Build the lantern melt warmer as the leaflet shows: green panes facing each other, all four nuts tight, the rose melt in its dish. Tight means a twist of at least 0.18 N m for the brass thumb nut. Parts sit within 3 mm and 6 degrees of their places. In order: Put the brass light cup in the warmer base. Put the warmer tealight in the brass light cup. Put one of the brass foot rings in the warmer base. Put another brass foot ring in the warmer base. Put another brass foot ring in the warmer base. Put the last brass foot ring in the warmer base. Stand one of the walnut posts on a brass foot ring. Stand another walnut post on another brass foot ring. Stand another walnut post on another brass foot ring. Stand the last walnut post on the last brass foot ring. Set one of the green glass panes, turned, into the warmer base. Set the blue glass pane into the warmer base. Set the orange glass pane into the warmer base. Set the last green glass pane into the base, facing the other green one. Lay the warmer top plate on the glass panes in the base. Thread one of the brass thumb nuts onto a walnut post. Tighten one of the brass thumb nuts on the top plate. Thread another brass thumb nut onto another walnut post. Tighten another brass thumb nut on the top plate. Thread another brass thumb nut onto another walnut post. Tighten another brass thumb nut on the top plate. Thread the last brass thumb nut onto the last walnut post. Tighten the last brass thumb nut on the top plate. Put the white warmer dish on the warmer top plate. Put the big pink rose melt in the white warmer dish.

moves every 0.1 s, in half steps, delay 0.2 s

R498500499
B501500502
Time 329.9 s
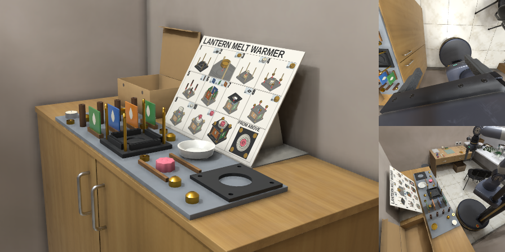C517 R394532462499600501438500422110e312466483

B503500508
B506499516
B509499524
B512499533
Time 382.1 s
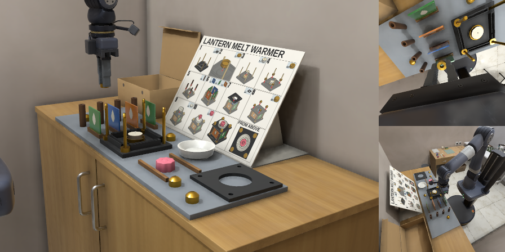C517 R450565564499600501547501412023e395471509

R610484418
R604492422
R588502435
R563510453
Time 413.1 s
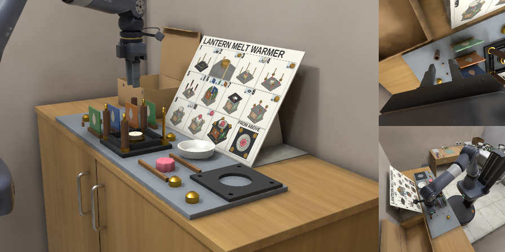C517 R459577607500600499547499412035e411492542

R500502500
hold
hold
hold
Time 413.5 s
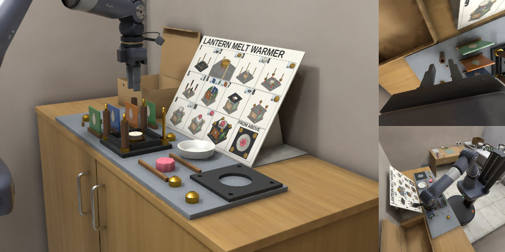C517 R459579608500600500547500412035e411493543

hold
hold
R498496495
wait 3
R499520497
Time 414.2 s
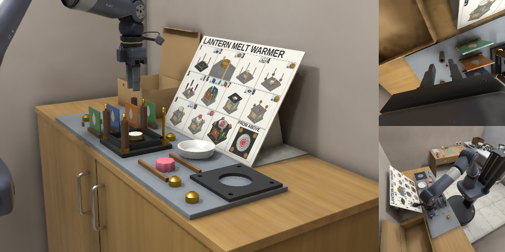C517 R459579608500600500547500412035e411493542

R499540497
R499548497
R499540497
R500528496
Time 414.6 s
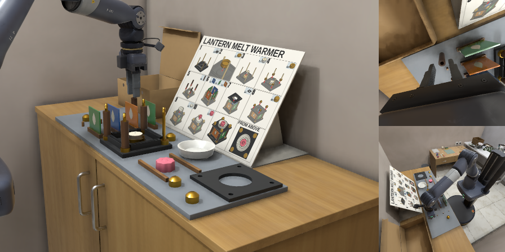C517 R459586608500600500547500412035e412495544

R500516496
hold
hold
R501496498500500500477
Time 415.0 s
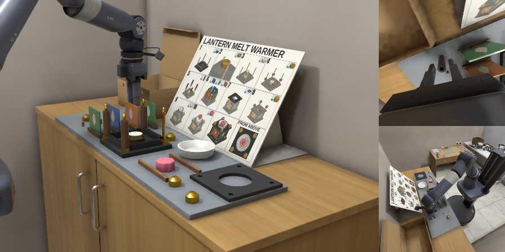C517 R459591608500600500547500412035e413496545

hold
R499498497
hold
hold
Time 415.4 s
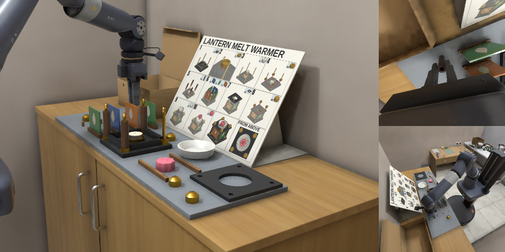C517 R459591608500600500547500412019e413496545

hold
R499480497500500500492
R500456496
R505424483
R513406464
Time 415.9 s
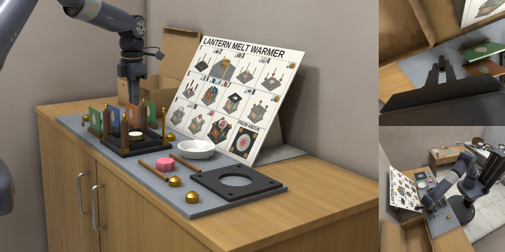C517 R459588608500600500547500412018e412495544

R522402438
R531412416
R536428398
R540442391499500502500
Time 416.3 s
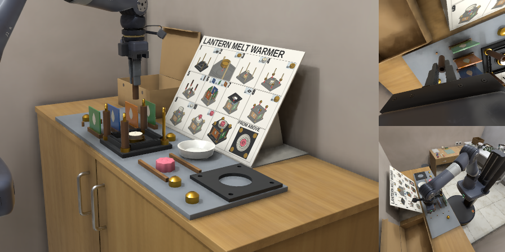C517 R462569598500600500547500412018e410485533

R540454389
R544460386
R545468382
R545476382
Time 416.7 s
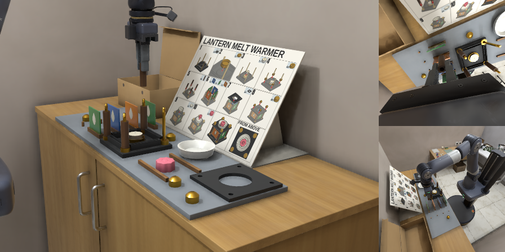C517 R471557575499600500547501412018e409478519

R543484383
R541490393
R533500412
R525506437
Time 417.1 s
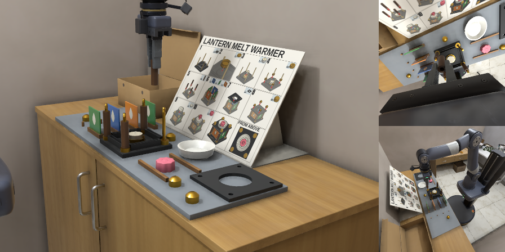C517 R481552550499600501547501412018e409475508

R514510462
R506512481
hold
R499502497
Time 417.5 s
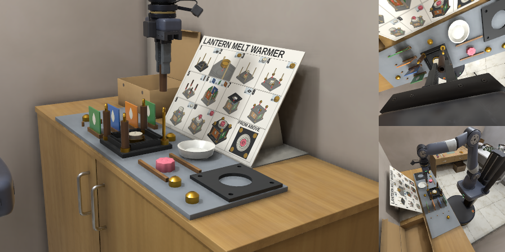C517 R486554538499600500547501412018e410475505

hold
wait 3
R500500500
hold
hold
